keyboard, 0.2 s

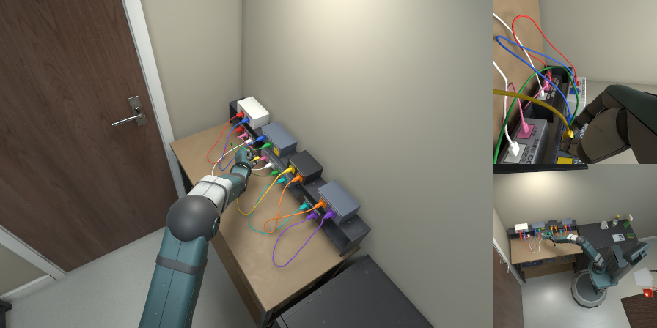R 57 809 714, 64 59 49, -43 -26 87, 0, tips 15 39 124, 16 60 125, 7 44 63. Base. Camera 977, 2 76 65, 100 -3 0

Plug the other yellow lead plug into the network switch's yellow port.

> d22 f2 w14 e1 l1
